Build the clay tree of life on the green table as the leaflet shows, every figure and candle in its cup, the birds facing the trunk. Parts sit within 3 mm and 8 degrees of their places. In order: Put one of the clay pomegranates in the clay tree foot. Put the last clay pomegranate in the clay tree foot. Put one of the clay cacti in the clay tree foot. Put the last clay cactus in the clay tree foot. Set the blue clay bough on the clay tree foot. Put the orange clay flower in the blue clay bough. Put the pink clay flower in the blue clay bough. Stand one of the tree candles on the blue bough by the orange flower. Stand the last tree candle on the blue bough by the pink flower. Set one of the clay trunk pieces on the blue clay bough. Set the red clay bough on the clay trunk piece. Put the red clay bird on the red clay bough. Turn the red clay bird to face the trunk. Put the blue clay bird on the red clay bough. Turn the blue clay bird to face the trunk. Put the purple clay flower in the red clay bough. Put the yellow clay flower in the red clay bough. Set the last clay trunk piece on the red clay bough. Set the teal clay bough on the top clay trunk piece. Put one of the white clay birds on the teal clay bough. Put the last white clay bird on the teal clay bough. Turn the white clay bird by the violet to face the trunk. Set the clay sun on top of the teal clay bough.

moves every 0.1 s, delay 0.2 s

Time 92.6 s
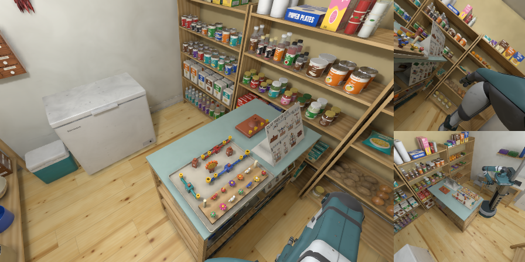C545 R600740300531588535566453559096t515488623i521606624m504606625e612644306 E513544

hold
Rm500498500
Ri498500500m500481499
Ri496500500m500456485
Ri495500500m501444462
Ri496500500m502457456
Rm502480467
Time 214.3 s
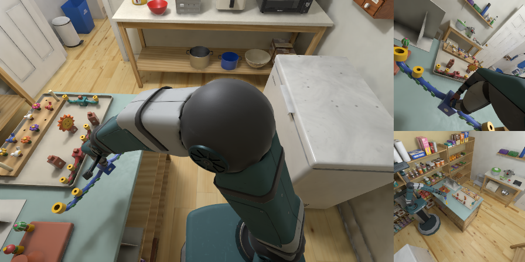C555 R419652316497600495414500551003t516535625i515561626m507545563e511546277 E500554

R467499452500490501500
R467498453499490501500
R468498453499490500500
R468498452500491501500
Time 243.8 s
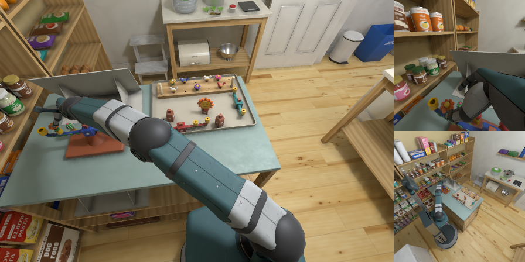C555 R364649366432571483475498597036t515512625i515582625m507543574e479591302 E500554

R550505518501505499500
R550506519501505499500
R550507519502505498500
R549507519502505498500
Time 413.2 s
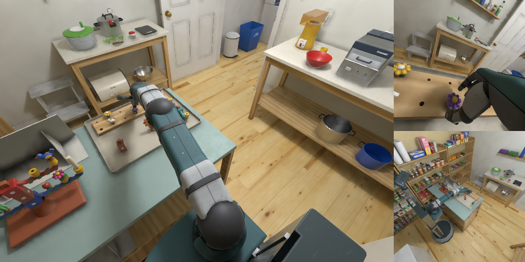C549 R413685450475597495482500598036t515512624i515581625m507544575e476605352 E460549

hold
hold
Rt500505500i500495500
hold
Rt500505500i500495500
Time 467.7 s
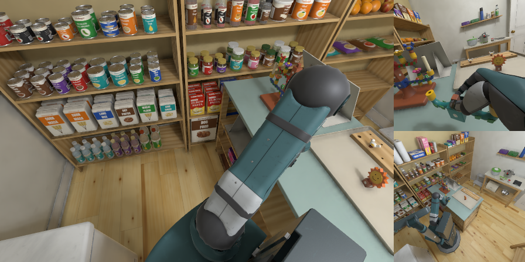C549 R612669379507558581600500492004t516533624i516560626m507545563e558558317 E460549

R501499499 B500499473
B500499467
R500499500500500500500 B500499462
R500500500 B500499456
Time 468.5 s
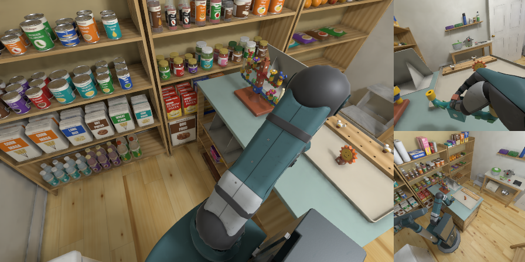C549 R612669379507558581600500491004t515533624i516560626m507545563e557558317 E460549

B500499432
B500499428
R500500500 B499499426
B499499423
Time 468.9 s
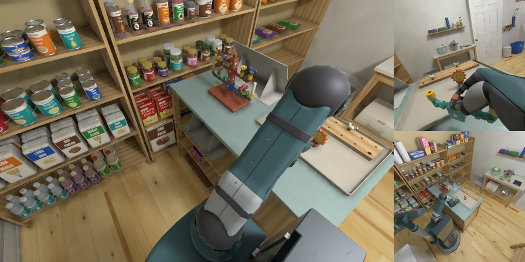C549 R612669379507558581600500491004t515533624i516560626m507545563e556558317 E460549

B499499419
B499499417
Rt500506498 B499499415
B499499414
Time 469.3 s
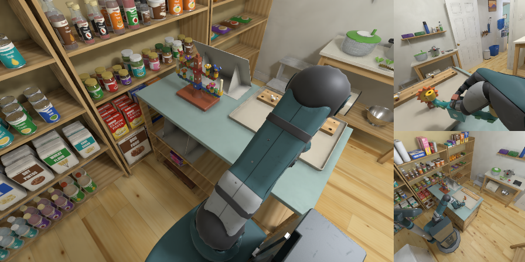C549 R612669379507558581600500491004t515533624i516560626m507545563e556558317 E460549

B499499413
B499499412
B499499411
B499499412
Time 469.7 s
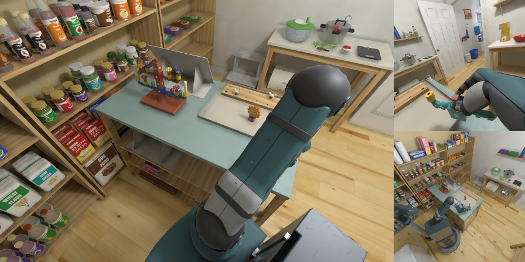C549 R612669379507558581600500491004t514533624i516560626m507545563e556558318 E460549

B499499413
B499499414
B499498415
B499498418
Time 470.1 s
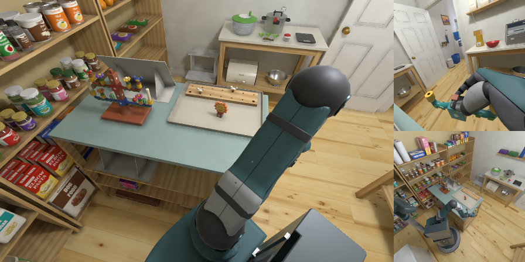C549 R612669379507558581600500491004t514533624i516560626m507545563e558558317 E460549

B499498421
B499498423
Rt502506499 B499498426
B499498429
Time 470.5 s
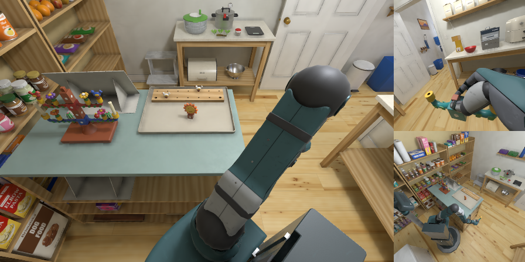C549 R612669379507558581600500491004t514533624i516560626m507545563e556558317 E460549

B498498433
B498498438
B498498442
B498498447
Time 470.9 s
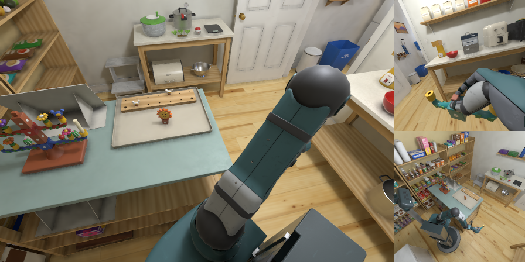C549 R612669379507558581600500491004t515533624i516560625m507545563e557558317 E460549

B498498452
R500499500 B498498457
B498498462
B498498468
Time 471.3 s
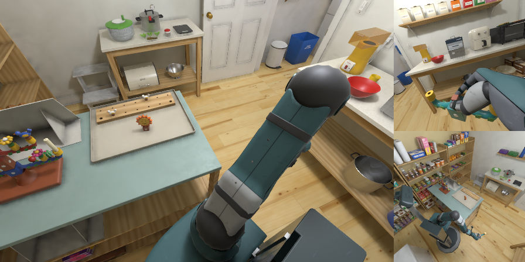C549 R612669379507558581600500491004t515533624i516560625m507545563e557558317 E460549

B499498474
R499500500 B499498480
B499497487
B499497493
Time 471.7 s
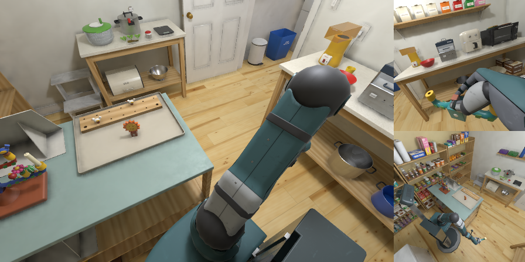C549 R612669379507558581600500491004t515533624i516560625m507545563e557558317 E460549

hold
hold
hold
B500500500 E507500
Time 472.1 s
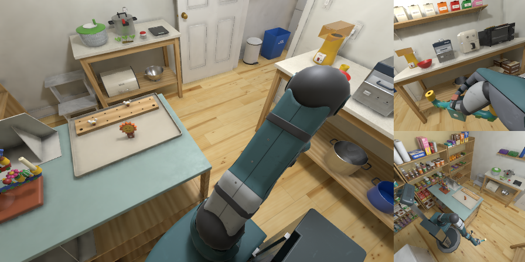C549 R612669379507558581600500492004t515533624i516560625m507545563e558558317 E460549

E527500
E552500
E568500
Rt503506498 E561500
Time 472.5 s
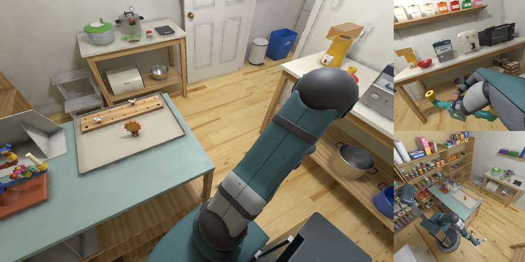C549 R620669373511558581599500486004t515533624i516560625m507545563e563558313 E463549

hold
hold
hold
hold
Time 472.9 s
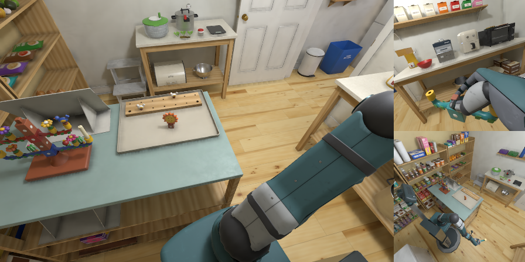C549 R650669342530558576593500463004t516533624i516560625m507545563e581558298 E476549

hold
hold
hold
R494497509500498500500
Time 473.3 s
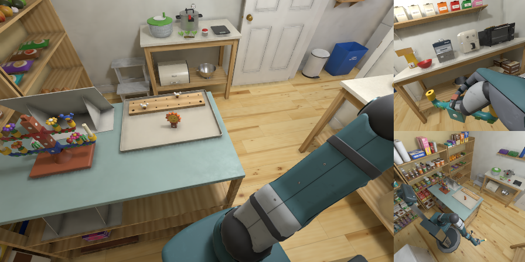C549 R652669340531558576593500462004t516533624i516560625m507545563e581558297 E477549

R487494519500495500500
R479492528500493500500
R473490534500491500500
R468489538500489500500
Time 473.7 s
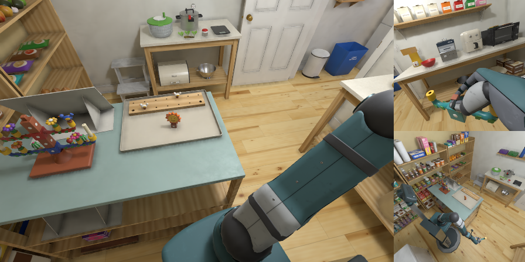C549 R648667345527558577594500467004t516533624i516560625m507545563e580557298 E477549

R465488539500489500500t500506499
R463487539500488500500
R461488537500488500500
R460488536500488500500
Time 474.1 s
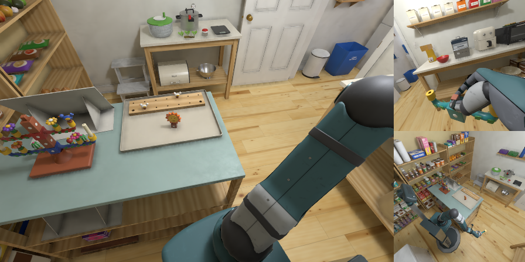C549 R635663360515558580598500481005t516533624i516560625m507545563e572554302 E477549

R458488535500488500500
R456487533501488500500
R455487531501488500500
R454488528500488500500
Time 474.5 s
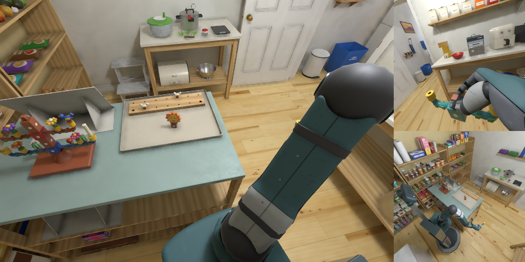C549 R620659373504559581600499496005t515533625i516560625m507545563e563551304 E477549

R453488527500488500500
R451487525500488500500
R450487523500488500500
R450487521501488500500
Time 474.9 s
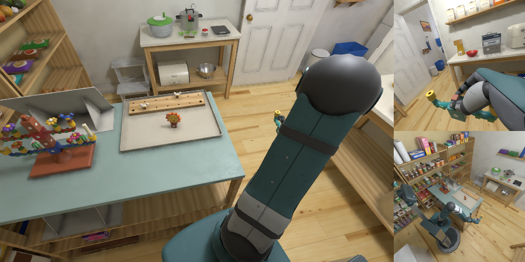C549 R601654385491558581599499512005t515533625i516560625m507545563e554547305 E477549

R449488519501488500500
R448487516500488500500
R447487514500488500500
R447487512500488500500
